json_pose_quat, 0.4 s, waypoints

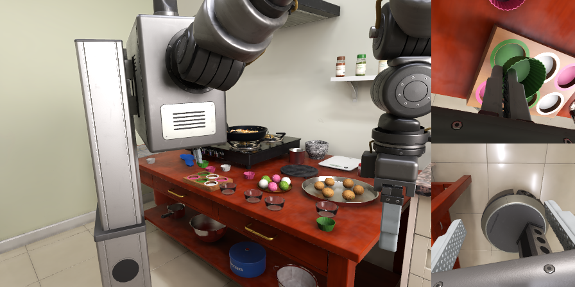R 281 -462 224, 1 1 -100, -82 -57 -1, 92. L 268 504 80, 13 -19 -97, 53 -82 23, 4. Base. Camera -104 -727 451, 34 91 -21, 93 -36 -4
{"right": {"position": [0.281, -0.462, 0.224], "rotation": [0.004, -0.885, 0.465, -0.002], "gripper": 0.092}, "left": {"position": [0.268, 0.504, 0.080], "rotation": [0.112, 0.953, 0.281, 0.033], "gripper": 0.004}, "base": [0.000, 0.000, 0.000]}

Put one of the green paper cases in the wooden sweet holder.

{"left": {"position": [0.269, 0.504, 0.074], "rotation": [0.112, 0.952, 0.281, 0.033], "gripper": 0.005}}
